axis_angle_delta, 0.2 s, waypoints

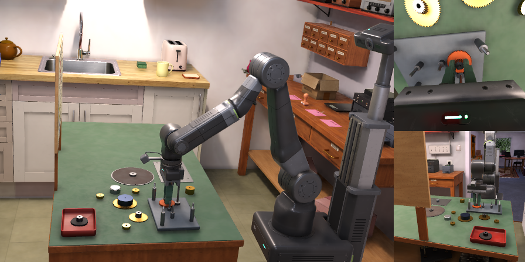R 520 9 39, 0 0 -100, 9 -100 0, 16. Base. Camera 733 1509 798, -18 -93 -32, -98 15 10

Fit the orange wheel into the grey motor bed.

position: 0.0 0.0 -0.1; gripper: 3.1
base: 0.0 0.0 0.0
